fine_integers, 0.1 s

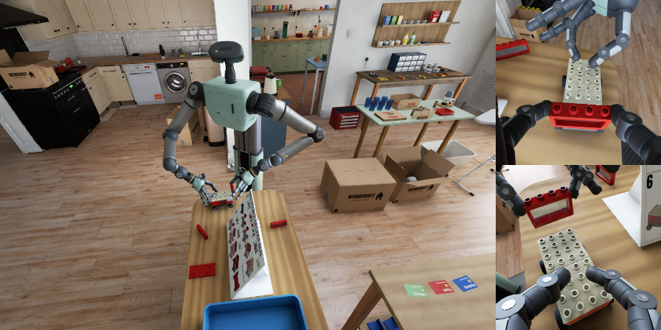R 390 56 914, -28 77 -58, 94 34 1, 15, tips 0 -17 145, 23 102 130, 0 15 147, -23 102 130. L 319 147 940, 56 -60 -57, -74 -68 -1, 57, tips 0 41 145, 23 -89 140, 0 -34 146, -23 -79 145. Base. Camera 1130 754 1883, -68 -41 -61, -50 86 -3
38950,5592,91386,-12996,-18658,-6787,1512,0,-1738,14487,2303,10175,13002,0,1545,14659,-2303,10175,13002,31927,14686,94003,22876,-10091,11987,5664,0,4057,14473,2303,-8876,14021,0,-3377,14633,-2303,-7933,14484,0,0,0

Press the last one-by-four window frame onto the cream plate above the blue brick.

38936,5583,91386,-12991,-18658,-6789,1539,0,-1725,14542,2303,10300,12921,0,1581,14671,-2303,10301,12921,32418,13208,93432,22731,-10245,11890,4219,0,1016,13695,2303,-8897,14034,0,827,12948,-2303,-7900,14500,2,12,2
